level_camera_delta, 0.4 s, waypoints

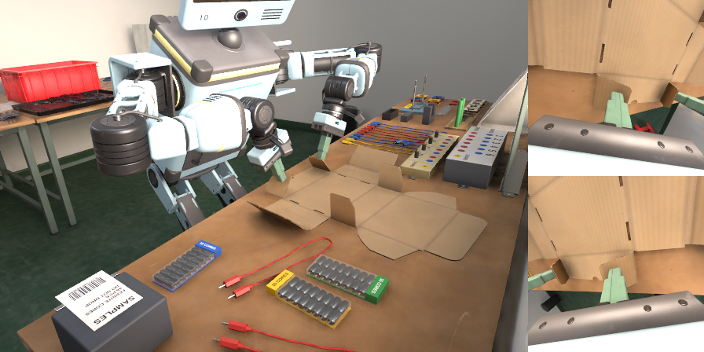R 26 390 883, 28 92 29, -63 40 -67, 0. L 153 389 1016, -29 91 -31, -63 -42 -65, 0. Base. Camera 445, -2 40 92, 100 5 0

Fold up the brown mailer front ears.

R518532518500500500501 L482533482500500500500 B500500500
